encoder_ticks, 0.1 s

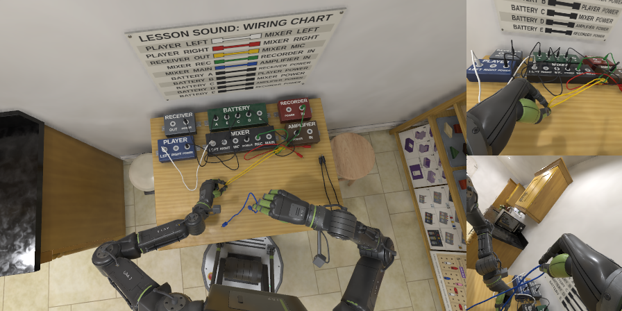R joints 55 32 -34 127 87 -53 -2, 358 37 1220, 11 69 -71, 12 71 70, 0, tips 9 41 125, 17 50 125, 7 45 63, -10 43 56, -22 42 51. L joints 25 59 -62 128 -1 -54 124, 432 157 890, 32 -59 -74, -88 -47 0, 0, tips 15 -41 124, 16 -55 126, 7 -45 63, -10 -43 56, -22 -42 51. Torso joints 468. Base. Camera 335 103 1965, 21 3 -98, 14 -99 0
2678,2409,1662,3498,3041,1442,2027,0,9,41,125,17,50,125,7,45,63,-10,43,56,-22,42,51,2337,2720,1340,3500,2039,1432,3464,0,15,-41,124,16,-55,126,7,-45,63,-10,-43,56,-22,-42,51,468,0,0,2048

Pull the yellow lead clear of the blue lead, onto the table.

2634,2474,1704,3461,3157,1407,1898,0,16,59,119,20,36,119,7,45,63,-10,44,56,-21,42,51,2337,2721,1340,3500,2039,1432,3464,0,17,-56,119,18,-40,120,7,-45,63,-11,-42,56,-21,-41,51,468,0,0,2048
